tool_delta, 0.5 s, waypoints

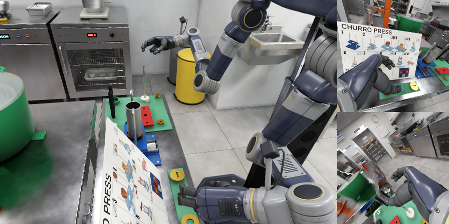R -76 372 1016, -58 29 -76, -80 -2 60, 60, tips 15 9 125, 23 84 125, 7 84 126, -10 40 66, -22 40 59. L 90 451 316, -20 67 72, 96 0 27, 59, tips 15 -9 124, 23 -84 125, 6 -84 125, -10 -41 66, -21 -39 60. Base. Camera 643, 2 59 81, 100 -4 0

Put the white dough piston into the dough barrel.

R489499509500500500483t500510500i500489500m500489500r500500500l500500500 L500500500500500500499t500501500i500500500m500499500r500500500l500500500 B500500500
